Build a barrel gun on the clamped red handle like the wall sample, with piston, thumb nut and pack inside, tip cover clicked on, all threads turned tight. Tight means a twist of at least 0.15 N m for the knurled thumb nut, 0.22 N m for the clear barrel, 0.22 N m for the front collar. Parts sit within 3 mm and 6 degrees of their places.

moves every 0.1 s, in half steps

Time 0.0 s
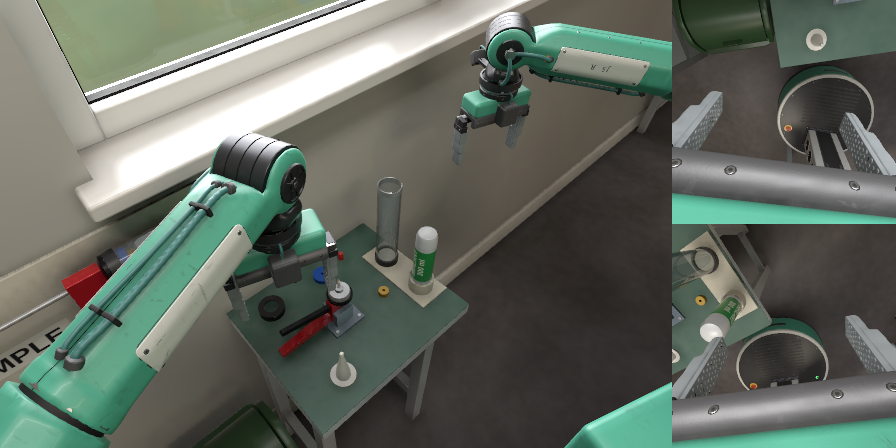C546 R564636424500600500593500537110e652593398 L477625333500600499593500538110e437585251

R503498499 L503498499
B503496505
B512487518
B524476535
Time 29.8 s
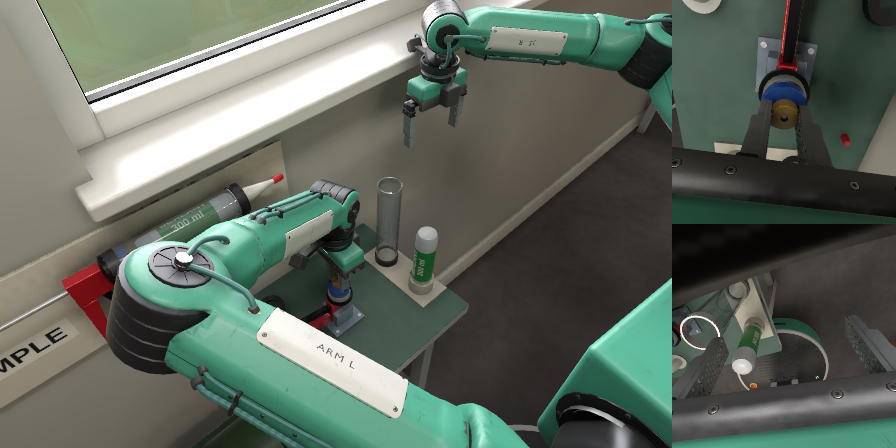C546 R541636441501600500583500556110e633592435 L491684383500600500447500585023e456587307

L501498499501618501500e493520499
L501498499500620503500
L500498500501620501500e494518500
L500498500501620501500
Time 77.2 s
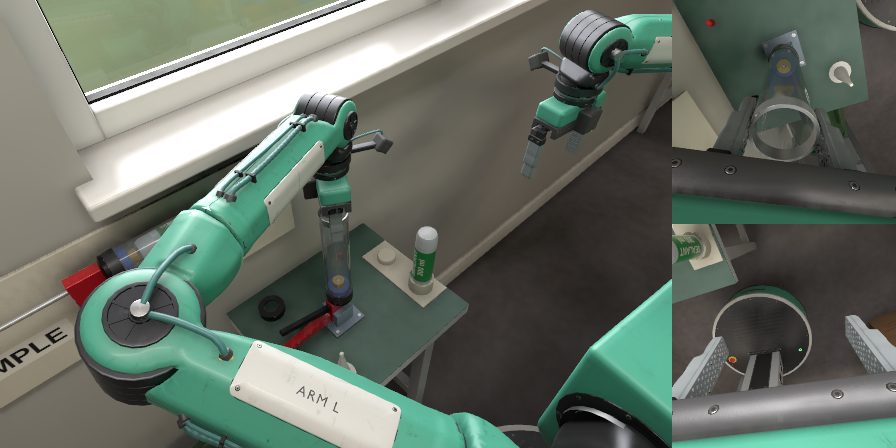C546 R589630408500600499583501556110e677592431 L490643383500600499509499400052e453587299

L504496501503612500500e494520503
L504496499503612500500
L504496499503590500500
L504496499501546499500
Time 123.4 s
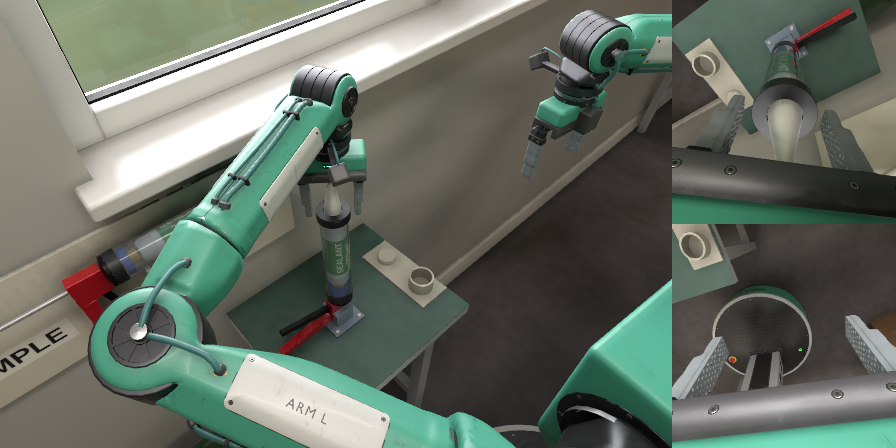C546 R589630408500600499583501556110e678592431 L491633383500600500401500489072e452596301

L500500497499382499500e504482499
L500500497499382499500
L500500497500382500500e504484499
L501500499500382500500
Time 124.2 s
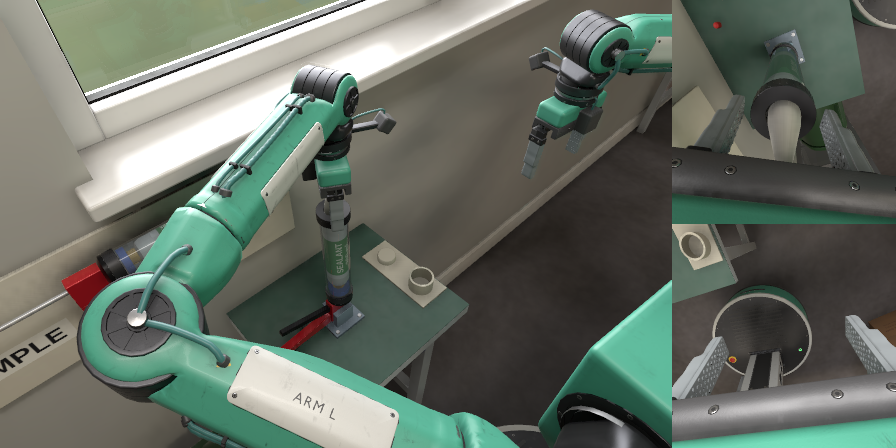C546 R589630408500600499583501556110e677592431 L491633383500600500527500404072e453588299

L501500499500382497500e506480497
L500500500500382500500
L501500499500382500500e508478500
L501500499500382500500
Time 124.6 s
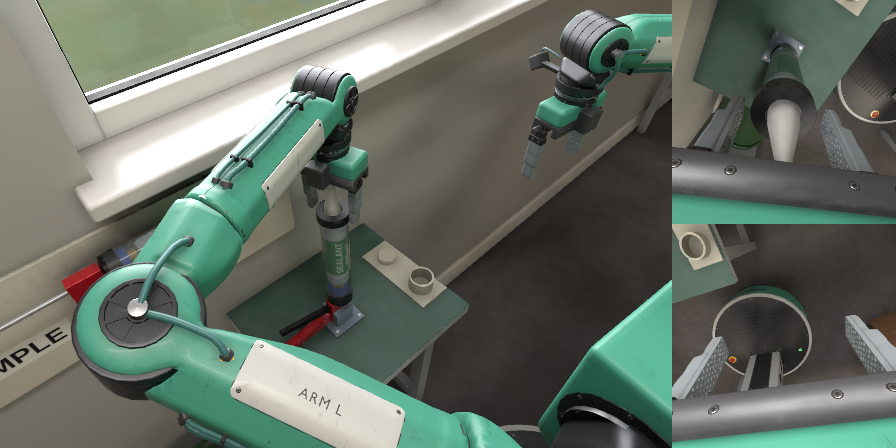C546 R589630408500600499583501556110e677592431 L491633383500600500591500459072e454584298

L500500497499382499500e508478497
L499500499500382497500
L500498497500382500500
L501500499500382500500e511476500
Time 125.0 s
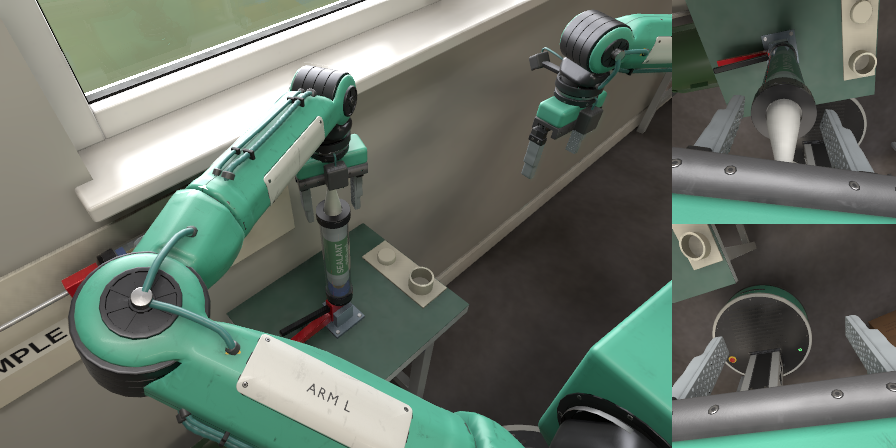C546 R589630408500600499583501556110e677592431 L490633383500600500590500543072e456579297

L501500499500382500500
L501498499501382499500e513474498
L501498499501384499500
L500500497499384499500e514472500
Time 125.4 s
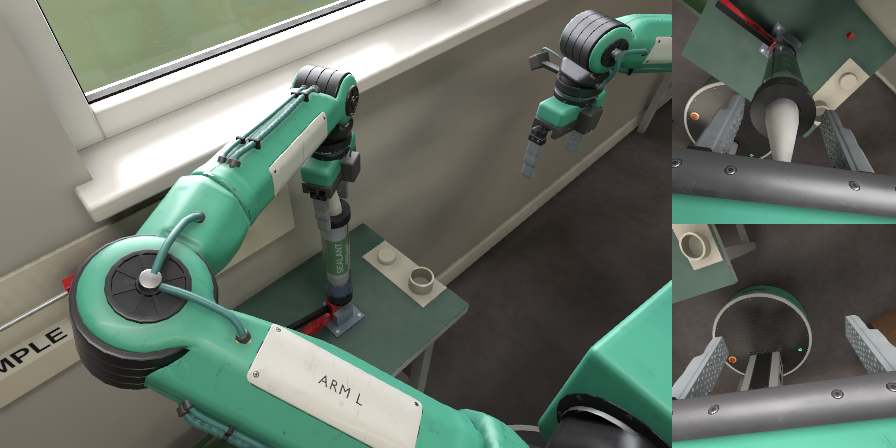C546 R589630408500600499583501556110e677592431 L491633383500600500526500597072e458573296

L500500497500382500500
L501500499500382500500
L501500499501382499500e517472500
L500498497501408499500
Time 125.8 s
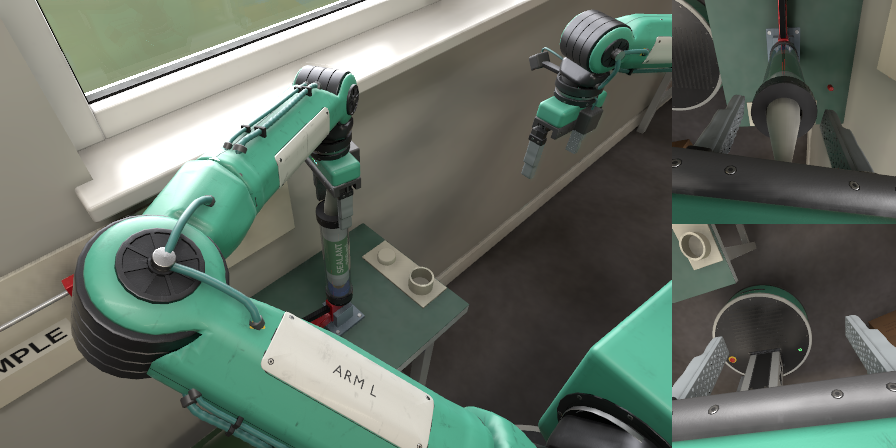C546 R589630408500600499583501556110e677592431 L491633383500600500443500582072e462567296

L500500497500454500500
hold
hold
L501500499500502500480
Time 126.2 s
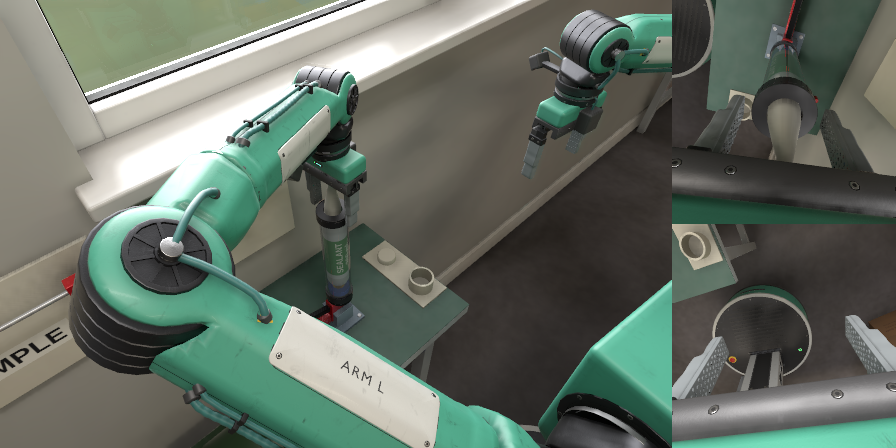C546 R589630408500600499583501556110e677592431 L491633383500600500427500568072e463565295

hold
L500500497500500500500
hold
L501500499500508500500
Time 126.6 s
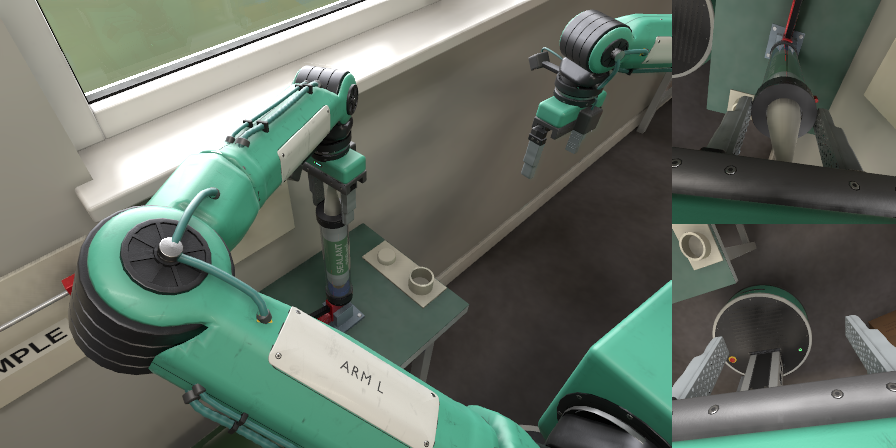C546 R589630408500600499583501556110e677592431 L490633383500600500427500569058e463565295

L501500499500548500500
L501500499500592500490e486524506
L500500497500614500500
L500500497501618501500
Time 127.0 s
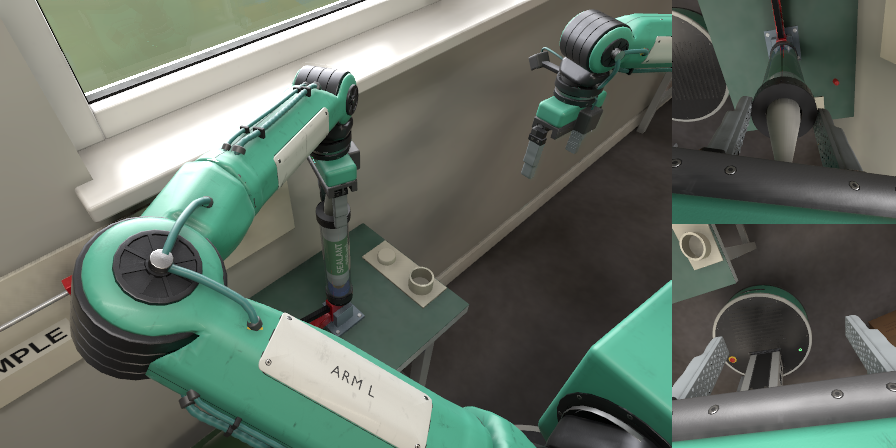C546 R589630408500600499583501556110e677592431 L491633383500600500474500597058e460570296

L501498499501618501500e486530506
L501498499500618500500
L501498499500616500500e489526506
L501498499500616500500
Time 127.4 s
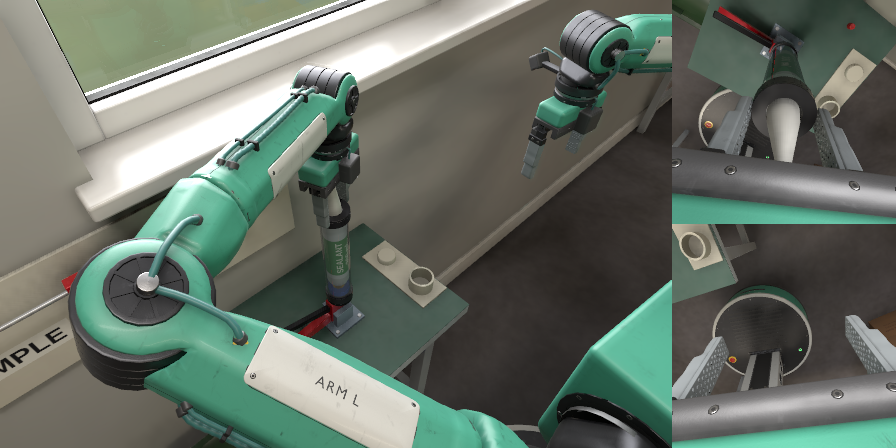C546 R589630408500600499583501556110e678592431 L491633383500600500556500583058e457576297

L501498499500618500500e489528506
L501498499500618500500
L501500499501616501500e492524506
L501500499501616501500
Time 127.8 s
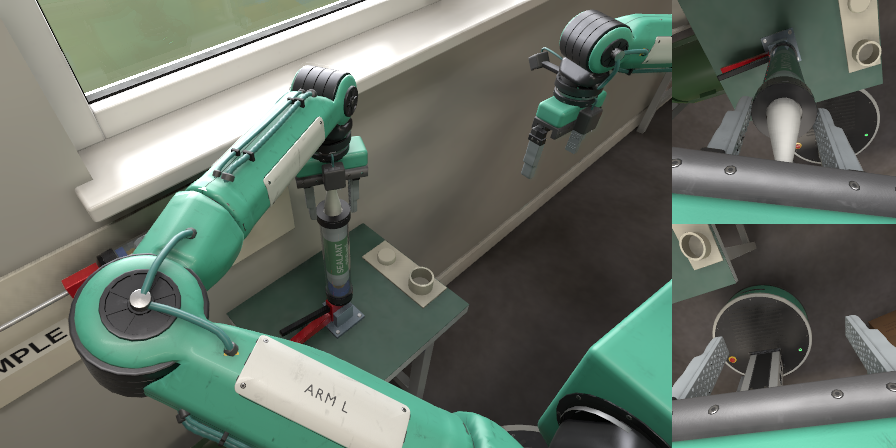C546 R589630408500600499583501556110e677592431 L490633383500600500599500511058e455581297

L501500499500618500500e493522507
L501500499500618500500
L503500500501616501500e494522509
L503500500501616501500
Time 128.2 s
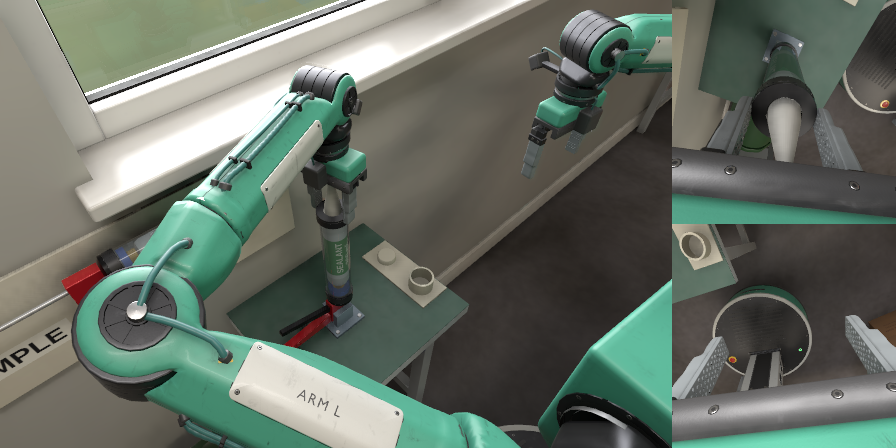C546 R589630408500600499583501556110e677592431 L490633383500600500573500432058e454586298

L503500500501618501500e496518507
L501500499501618501500
L503500497501616501500
L503500497501616501500e496522507
